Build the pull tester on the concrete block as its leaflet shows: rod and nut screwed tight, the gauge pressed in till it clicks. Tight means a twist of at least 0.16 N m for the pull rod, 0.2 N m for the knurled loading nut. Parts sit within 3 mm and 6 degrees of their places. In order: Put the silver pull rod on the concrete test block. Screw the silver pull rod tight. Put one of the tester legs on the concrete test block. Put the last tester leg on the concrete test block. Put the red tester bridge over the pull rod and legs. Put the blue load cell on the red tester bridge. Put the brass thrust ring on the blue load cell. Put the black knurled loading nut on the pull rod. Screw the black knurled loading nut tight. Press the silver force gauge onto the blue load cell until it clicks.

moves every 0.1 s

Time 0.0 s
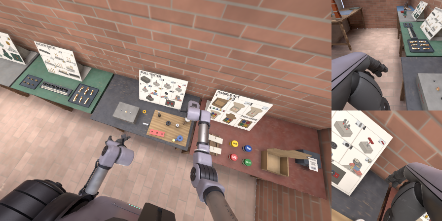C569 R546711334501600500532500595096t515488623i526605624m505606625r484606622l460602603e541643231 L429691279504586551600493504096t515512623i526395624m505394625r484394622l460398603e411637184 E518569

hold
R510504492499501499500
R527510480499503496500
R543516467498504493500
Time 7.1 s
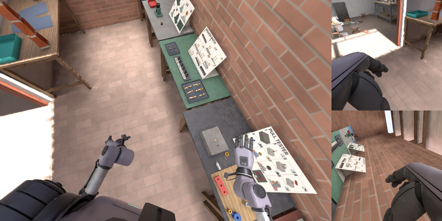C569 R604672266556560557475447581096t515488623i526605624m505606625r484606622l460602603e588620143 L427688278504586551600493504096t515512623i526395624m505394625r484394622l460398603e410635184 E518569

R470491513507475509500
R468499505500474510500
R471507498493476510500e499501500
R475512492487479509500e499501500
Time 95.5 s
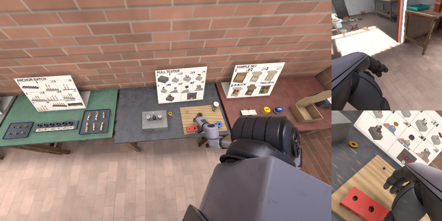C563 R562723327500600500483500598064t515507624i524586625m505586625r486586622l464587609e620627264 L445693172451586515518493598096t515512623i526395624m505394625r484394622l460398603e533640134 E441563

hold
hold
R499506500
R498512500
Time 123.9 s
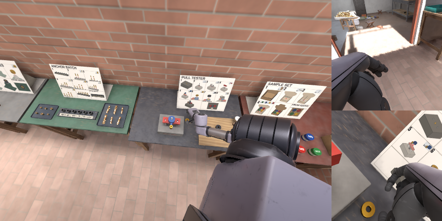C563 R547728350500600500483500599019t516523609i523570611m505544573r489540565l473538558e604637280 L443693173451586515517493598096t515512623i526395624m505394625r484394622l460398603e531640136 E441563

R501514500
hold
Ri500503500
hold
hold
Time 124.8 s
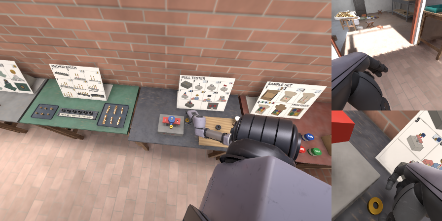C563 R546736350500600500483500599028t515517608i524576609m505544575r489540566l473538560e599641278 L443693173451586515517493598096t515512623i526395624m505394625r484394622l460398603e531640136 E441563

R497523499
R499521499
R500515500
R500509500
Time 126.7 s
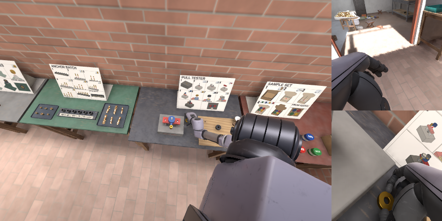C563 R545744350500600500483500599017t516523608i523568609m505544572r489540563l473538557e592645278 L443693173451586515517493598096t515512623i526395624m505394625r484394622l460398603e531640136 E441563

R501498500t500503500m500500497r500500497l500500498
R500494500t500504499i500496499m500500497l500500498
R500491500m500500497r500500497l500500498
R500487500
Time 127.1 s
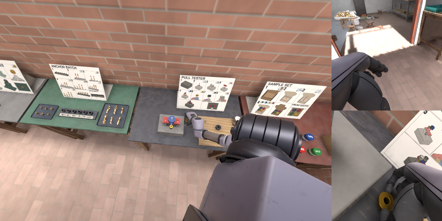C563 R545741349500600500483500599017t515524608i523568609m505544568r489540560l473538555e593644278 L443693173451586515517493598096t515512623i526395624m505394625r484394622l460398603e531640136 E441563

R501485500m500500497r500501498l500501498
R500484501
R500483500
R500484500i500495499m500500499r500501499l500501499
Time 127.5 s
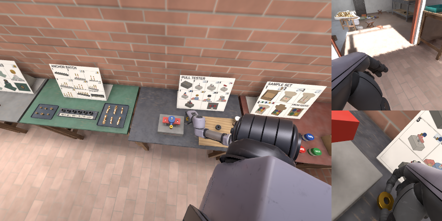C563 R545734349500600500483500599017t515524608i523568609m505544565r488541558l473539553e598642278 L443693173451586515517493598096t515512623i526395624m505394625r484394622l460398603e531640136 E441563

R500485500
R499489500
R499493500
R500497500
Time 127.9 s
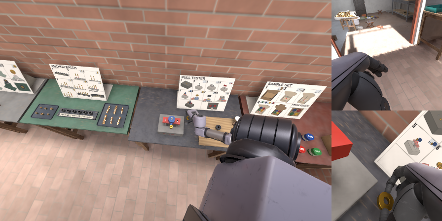C563 R545730349500600500483500599017t515524608i523568610m505544565r488542557l472539552e601640278 L443693173451586515517493598096t515512623i526395624m505394625r484394622l460398603e531640136 E441563

hold
hold
hold
R499491500
R497480499
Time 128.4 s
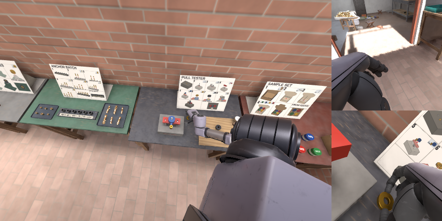C563 R545730349500600500483500599017t515524608i523568610m505544565r488542557l472539552e602639278 L443693173451586515517493598096t515512623i526395624m505394625r484394622l460398603e531640136 E441563

R492464498
R485453495499500500500
R474447491
R466449487
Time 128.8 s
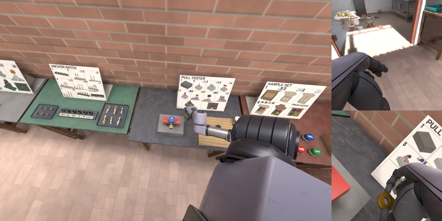C563 R539711347499600500483500599017t515524608i523567610m505544565r488542557l472539552e608634281 L443693174451586515517493598096t515512623i526395624m505394625r484394622l460398603e531640136 E441563

R459455484499500499500
R454458483
R450466482499500500500
R451474482
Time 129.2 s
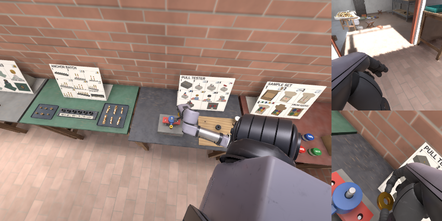C563 R521694340500600499483501599017t515524608i523567610m505544565r488542557l472539552e595644272 L443693174450586515517493598096t515512623i526395624m505394625r484394622l460398603e531640136 E441563

R461487485499500500500
R476497491
R489503496
R496504499
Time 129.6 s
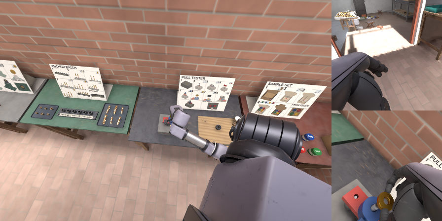C563 R510691336500600498483502599017t515524608i523567610m505544565r488542557l472539552e580651263 L443693173450586515517493598096t515512623i526395624m505394625r484394622l460398603e531640136 E441563

hold
R500501500
hold
hold
R500504499
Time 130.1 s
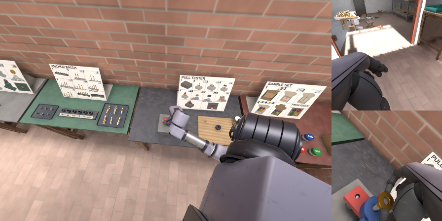C563 R510692336500600498483502599017t515524608i523567610m505544565r488542557l472539552e579651263 L443693173451586515517493598096t515512623i526395624m505394625r484394622l460398603e531640136 E441563

R500507498500500501500
R501508498
R501507499
R500507500
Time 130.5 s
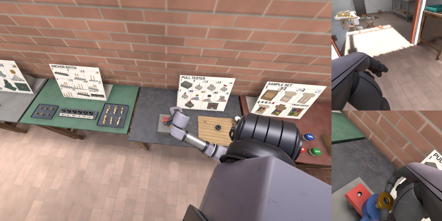C563 R510695335499600498483502599017t515524608i523567610m505544565r488542557l472539552e580651262 L443693173451586515517493598096t515512623i526395624m505394625r484394622l460398603e531640136 E441563

R500507500
R500507500
R500507500
R500508500
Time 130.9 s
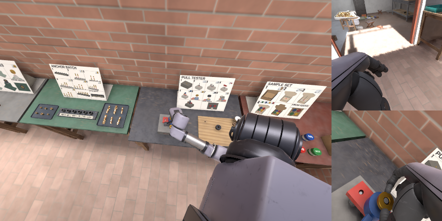C563 R510698335499600498483502599017t515524608i523567610m505544565r488542557l472539552e580651262 L443693173451586515517493598096t515512623i526395624m505394625r484394622l460398603e531640136 E441563

R500508500
R500507500
R500505500
hold
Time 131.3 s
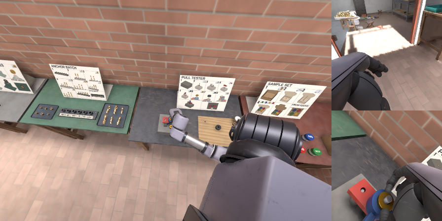C563 R510701335499600498483501599017t515524608i523567610m505544565r488542557l472539552e579651262 L443693173451586515517493598096t515512623i526395624m505394625r484394622l460398603e531640136 E441563

R500501500
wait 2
R500501500t501501500i500498499
Rt500501500i500499500
Rt500499500i500501500
hold
Rt500498500i500501500
Ri500502501
Rt500495501i500505501
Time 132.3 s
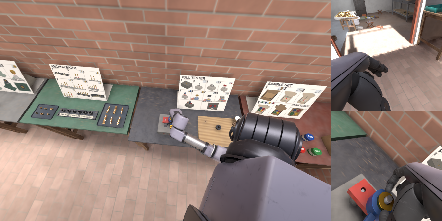C563 R510701335499600498483501599019t515522608i523568609m505544565r488542557l472539552e579651262 L443693173451586515517493598096t515512623i526395624m505394625r484394622l460398603e531640136 E441563

Ri500506501
Rt500495500
Rt500497499i500504500
R500498500t500496499i500506500m500500502r500499502l500499502
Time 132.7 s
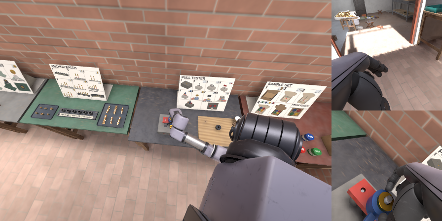C563 R510701335499600498483501599027t515517608i523573609m505544565r488542557l472539552e579651262 L443693173451586515517493598096t515512623i526395624m505394625r484394622l460398603e531640136 E441563

R500493500i501507501m500499506r500499505l500499504
R500483500t500500501i500504501m500500506r500499506l500499505
R500472500i500499500m500500506r500499506l500499504
R500469500m500500504l500499503
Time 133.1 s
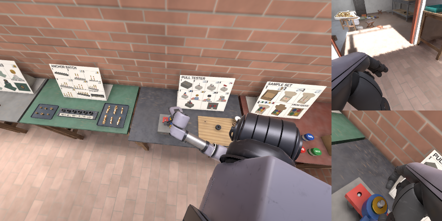C563 R510693335499600498483501599030t515516609i524578610m505544572r489540564l473538558e580651262 L443693173451586515517493598096t515512623i526395624m505394625r484394622l460398603e531640136 E441563

R500476501
R500485500r500500501
Rl500500501
hold
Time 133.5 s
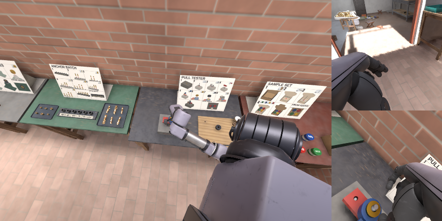C563 R510687335499600498483501599029t515516609i524577609m505543574r489540566l473537559e580651263 L443693173451586515517493598096t515512623i526395624m505394625r484394622l460398603e531640136 E441563

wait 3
Rt500499503i500503505m500500504r500500501
Rt500492511i501512513m500503521r500498513l500498505
Rt500481515i502522515m500524543r500511539l500501526
Rt500475510i502521509m500555545r497547554l496525546
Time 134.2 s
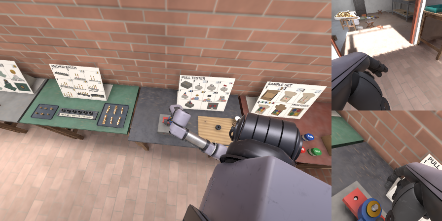C563 R510687335499600498483502599045t515508620i525590623m505547597r489538582l474535568e580651263 L443693173451586515517493598096t515512623i526395624m505394625r484394622l460398603e531640136 E441563

Ri501515502m500553529r495564541l489555541
Rm500539508r496548517l488559518
Rt500496499m500518500r498522500
Rr499511498l496516493
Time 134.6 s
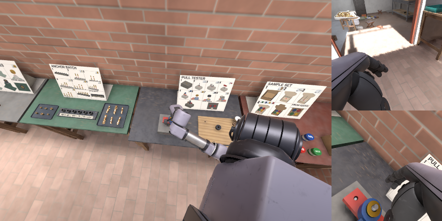C563 R510687335499600498483502599096t515489623i526605624m505603625r485598623l462593608e580651263 L443693173451586515517493598096t515512623i526395624m505394625r484394622l460398603e531640136 E441563

Rl498509496
Rl499506497
R503500500500501500500t500509502i500495501m500497500r500497500l501494503
R510501500500503500500t500513502i499492501m500493500r501492500l502490504
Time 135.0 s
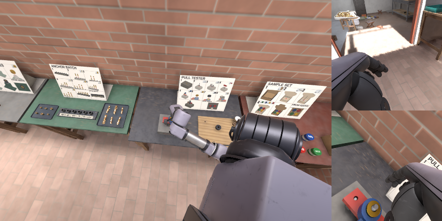C563 R510687335499600498483501599096t515488623i526605625m505606625r484606622l461599605e580651263 L443693173451586515517493598096t515512623i526395624m505394625r484394622l460398603e531640136 E441563

R523503499501507500500t500515501i499490500m500490500r501489500l502490504
R540508497503513501500t500512500i499490500m500490500r501489500l501497501
R553512495506520502500t500504500i499490500m500490500r501490500l500499500
R561515495510527503500t500503500i500495500m500490500r500496500
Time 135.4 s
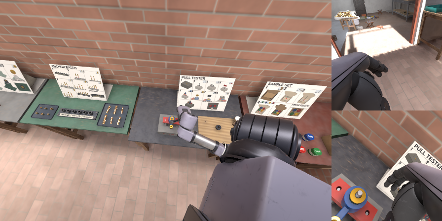C563 R525690334498600503501497600071t515505624i524590625m505594625r485592622l464586610e593645262 L443693173451586515517493598096t515512623i526395624m505394625r484394622l460398603e531640136 E441563

R562517495511531503500i500496500m500495500r500496500
R560519495508533503500i500499500m500501500r500497500
R560520496505535502500t500506500i500497500m500501500
R559520497503536501500t500501500i500499500
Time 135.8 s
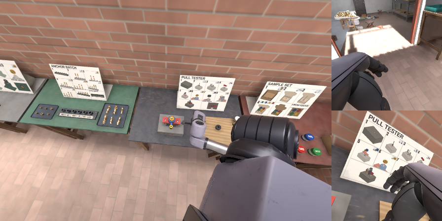C563 R550697333498599516546487588066t515508624i524587625m505590625r486587622l464583611e606636259 L443693173451586515517493598096t515512623i526395624m505394625r484394622l460398603e531640136 E441563

R561521497500537501500t500504500i500498500m500497500
R560521497497537501500t500498500i500501500m500497500
R561522498494536502500i500501500
R560522499491533503500
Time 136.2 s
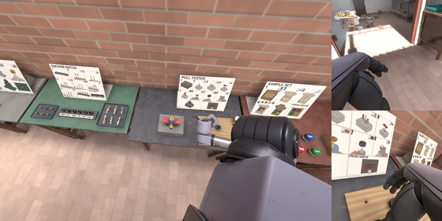C563 R575706332503599513584491554063t515509624i524586625m505587625r486587622l464583611e614630269 L443693173451586515517493598096t515512623i526395624m505394625r484394622l460398603e531639136 E441563

R559523499490529504500
R559525498491526503500
R552525497494521502500i500499500
R541523497497512501500
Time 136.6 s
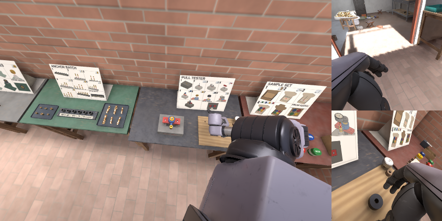C563 R596715331501600502597499524064t515508624i524587625m505587625r486587622l464583611e622617285 L443693174451586515517493598096t515512623i526395624m505394625r484394622l460398603e531640136 E441563

R526518498498504500500
R513512499499501500500
R504506500
hold
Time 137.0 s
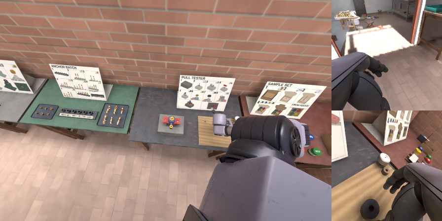C563 R606722331500600500599500516063t515508624i524586625m505587625r486587622l464583611e622617285 L443693173451586515517493598096t515512623i526395624m505394625r484394622l460398603e531640136 E441563

hold
hold
R500505502
R500512503
